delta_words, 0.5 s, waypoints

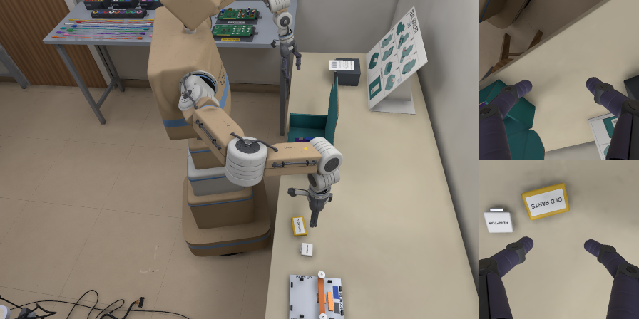R 159 935 515, 0 100 8, 21 -8 97, 62, tips 0 -40 146, 0 39 147. L 161 880 1186, 20 97 -16, 63 0 77, 65, tips 0 41 146, 0 -41 147. Base. Camera 1822, -7 78 63, 100 9 0

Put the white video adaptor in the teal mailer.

R left 25 up 3 near 90 tipnear 5 ccw 1 close 1t500500500i500500500 L right 0 close 1t500501500i500500500 B500500500
